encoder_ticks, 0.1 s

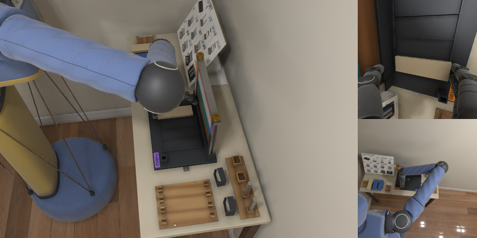R joints 91 40 -126 120 -55 -32 -11, 635 -209 923, 26 -1 -96, -96 8 -26, 152, tips 0 -94 175, 15 92 177, -15 93 177. Torso joints 907. Base. Camera 455 -1075 2066, 13 57 -81, 97 -22 0
3078,2500,620,3414,1421,1689,1920,152,0,-94,175,15,92,177,-15,93,177,907,0,0,2048

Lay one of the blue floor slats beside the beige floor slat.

3078,2498,621,3410,1421,1688,1917,152,0,-95,175,15,93,177,-15,93,177,907,0,0,2048
